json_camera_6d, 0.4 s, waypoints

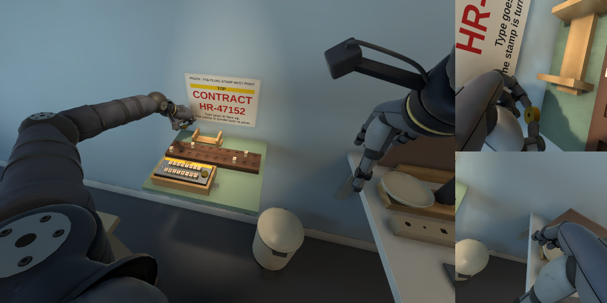R 227 14 312, 0 73 69, 52 -59 62, 96, tips 15 -12 123, 21 106 124, 4 106 125, -13 107 122, -28 104 102. L -200 -113 850, -22 47 85, -79 42 -44, 11, tips 17 -28 106, 18 -63 108, 7 -44 67, -10 -41 60, -21 -40 54. Camera 1353, 0 -73 -69
{"right": {"position": [0.227, 0.014, 0.312], "rotation": [-0.854, -0.357, 0.379, 0.521, -0.586, 0.621], "gripper": 0.096, "thumb": [0.015, -0.012, 0.123], "index": [0.021, 0.106, 0.124], "middle": [0.004, 0.106, 0.125], "ring": [-0.013, 0.107, 0.122], "little": [-0.028, 0.104, 0.102]}, "left": {"position": [-0.200, -0.113, 0.850], "rotation": [0.566, 0.776, -0.278, -0.793, 0.422, -0.439], "gripper": 0.011, "thumb": [0.017, -0.028, 0.106], "index": [0.018, -0.063, 0.108], "middle": [0.007, -0.044, 0.067], "ring": [-0.010, -0.041, 0.060], "little": [-0.021, -0.040, 0.054]}}

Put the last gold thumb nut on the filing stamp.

{"right": {"position": [0.227, 0.014, 0.312], "rotation": [-0.854, -0.357, 0.379, 0.521, -0.586, 0.620], "gripper": 0.096, "thumb": [0.015, -0.012, 0.123], "index": [0.021, 0.106, 0.124], "middle": [0.004, 0.106, 0.125], "ring": [-0.013, 0.107, 0.122], "little": [-0.028, 0.104, 0.102]}, "left": {"position": [-0.210, -0.096, 0.790], "rotation": [0.673, 0.709, -0.212, -0.690, 0.498, -0.525], "gripper": 0.008, "thumb": [0.017, -0.029, 0.106], "index": [0.018, -0.060, 0.107], "middle": [0.007, -0.044, 0.067], "ring": [-0.010, -0.041, 0.060], "little": [-0.021, -0.040, 0.054]}}
